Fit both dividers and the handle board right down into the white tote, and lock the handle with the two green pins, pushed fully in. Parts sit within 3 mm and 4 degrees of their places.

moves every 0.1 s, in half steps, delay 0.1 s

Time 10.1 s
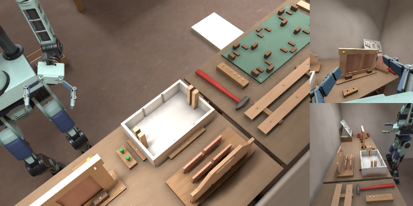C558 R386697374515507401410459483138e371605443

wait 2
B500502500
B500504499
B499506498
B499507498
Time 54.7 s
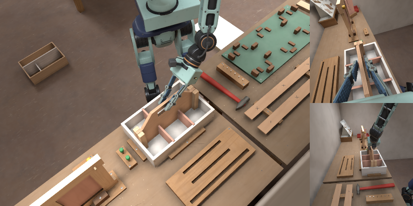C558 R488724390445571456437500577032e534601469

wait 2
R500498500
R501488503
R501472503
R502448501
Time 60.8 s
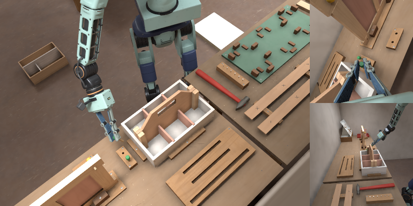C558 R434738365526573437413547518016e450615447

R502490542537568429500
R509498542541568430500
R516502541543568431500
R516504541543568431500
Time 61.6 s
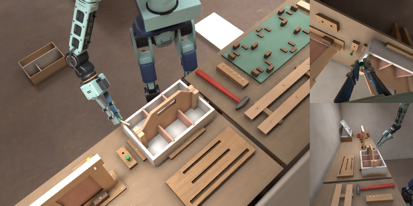C558 R437736384542573446537540584016e449613450

R523518507528546462500
R522516505523538470500
R516512502517528479500
R511508500512516487500
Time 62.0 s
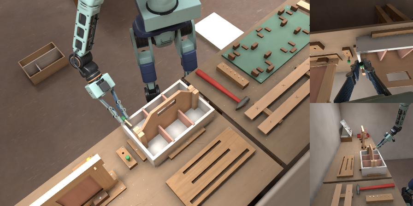C558 R442739386545572446572507569016e450614448

R504504500504506495500
R500502500501502498500
hold
R500500500
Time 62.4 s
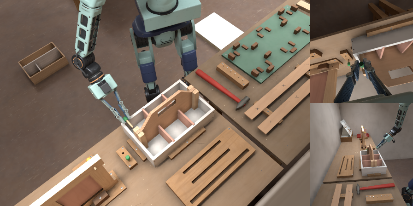C558 R443741386545572447577499564016e450615447

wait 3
R503500499
R503500497
R506500496498500499500
R507498494
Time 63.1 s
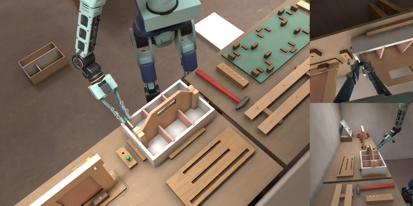C558 R444741386545572446577499564016e450615447

R507498494498500499500
R509498493497500501500
R509500493
R507500492
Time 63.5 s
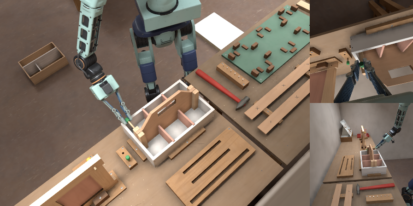C558 R446740384545571445577501564016e451615447

R506500491
R506500491
R507500492
R508502490
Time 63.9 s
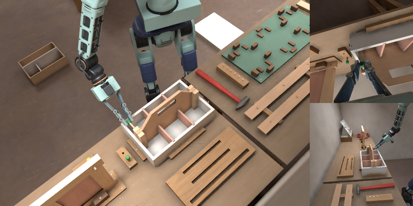C558 R447740383545571445577501564016e451615447

R508500490
R507500492
R507500492
R507500492
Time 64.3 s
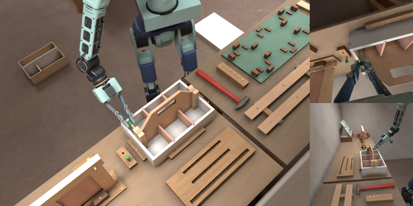C558 R448740381545571445577501563016e452615446

R508500490
R508500490
R508500490
R507500492
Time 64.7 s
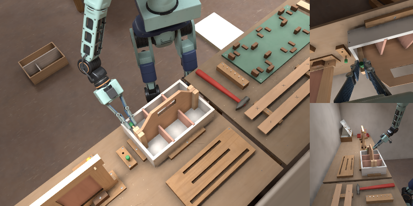C558 R450740379545571445577501564016e453615445

R507500492
R510500491
R510500491
R508500490
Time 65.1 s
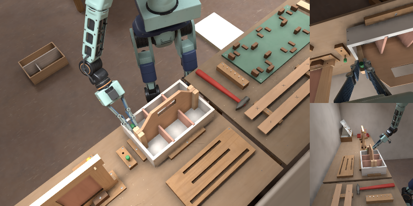C558 R451740377545571445577501563016e454615445

R508500490
R507500492
R507500492
R511500489
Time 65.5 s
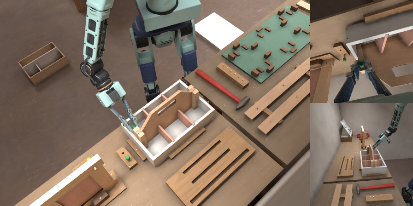C558 R453740376544571445577501564016e455615444

R500500500
hold
hold
hold
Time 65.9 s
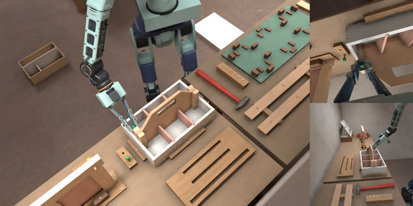C558 R453740376545571445577501564016e455615444

R503500499
hold
R503500499500500500519
hold
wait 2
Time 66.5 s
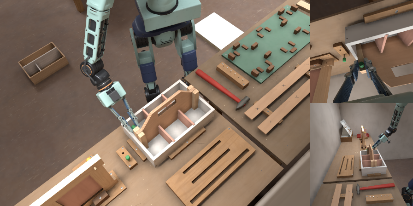C558 R453740376545571445577501564028e455615444

hold
hold
R497500503
R494496509
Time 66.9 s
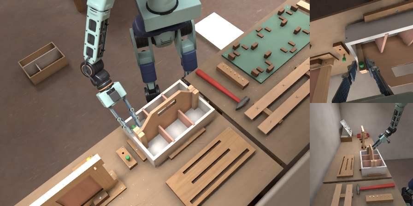C558 R453740376545571445577501564035e455615444

R488490513
R478480521
R467478523499502497500
R452490500499508497500
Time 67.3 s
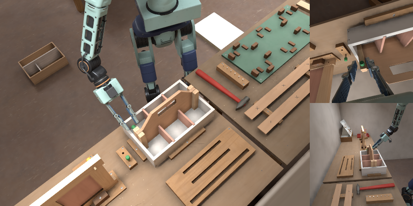C558 R449737379544571445577501563035e455613446

R440508472501514498500
R447522449501516498500
R465530436500516500500
R493536432502512501500
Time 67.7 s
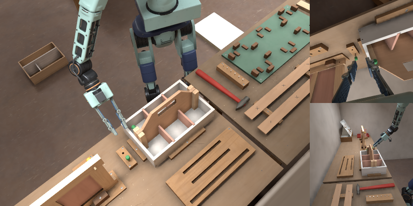C558 R439739374541570441582499557035e451618445

R514538432501508503500
R525536439501506503500
R525532448501506503500
R519522463
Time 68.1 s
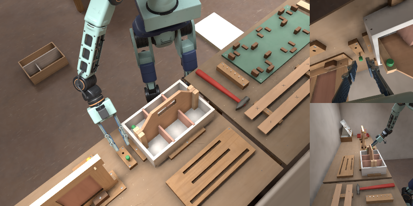C558 R441747358536571440586499551035e452626438

R512514477500504500500
R504506489
hold
hold
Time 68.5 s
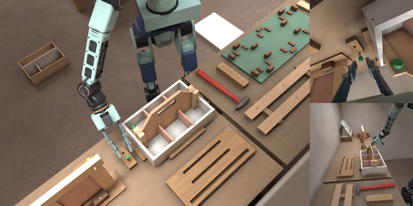C558 R443750354535571439587499549035e454630436

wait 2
R502504494499500502500
R506508490497500501500
R511516483
R511518478496500500500
